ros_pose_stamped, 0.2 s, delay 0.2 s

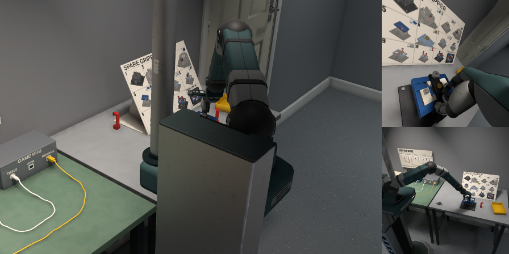R 575 463 110, -5 7 -100, 83 55 0, 15, tips 15 26 124, 15 69 125, 6 43 73. Base. Camera -867 -459 1017, 72 49 -49, 59 -81 6
pose: {position: {x: 0.5752, y: 0.4633, z: 0.1103}, orientation: {x: -0.472, y: -0.881, z: -0.021, w: 0.038}}
gripper: {position: 0.0146}
thumb: {thumb_x: 0.0155, thumb_y: 0.0263, thumb_z: 0.1238}
index: {index_x: 0.0154, index_y: 0.0685, index_z: 0.1252}
middle: {middle_x: 0.0062, middle_y: 0.0434, middle_z: 0.0734}
base: {forward: 0.0000, left: 0.0000, turn_left: 0.000}

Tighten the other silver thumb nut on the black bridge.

pose: {position: {x: 0.5839, y: 0.4460, z: 0.1102}, orientation: {x: -0.484, y: -0.874, z: -0.021, w: 0.037}}
gripper: {position: 0.0178}
thumb: {thumb_x: 0.0154, thumb_y: 0.0232, thumb_z: 0.1242}
index: {index_x: 0.0154, index_y: 0.0698, index_z: 0.1251}
middle: {middle_x: 0.0061, middle_y: 0.0434, middle_z: 0.0748}
